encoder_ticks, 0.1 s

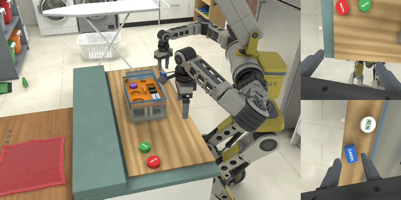R joints 90 66 -91 100 -90 89 -97, 439 -345 67, 0 0 -100, 76 65 0, 43. L joints 136 72 -106 116 -65 109 -125, 330 318 250, 0 0 -100, 16 -99 0, 110. Torso joints 308. Base. Camera 362 1186 871, 9 -82 -56, -100 -9 -2
3075,2803,1007,3182,1024,3058,944,43,3594,2868,845,3366,1310,3290,630,110,308,0,0,2048

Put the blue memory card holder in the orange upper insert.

3062,2802,1003,3180,1017,3042,944,43,3594,2867,845,3365,1310,3290,630,110,308,0,0,2048
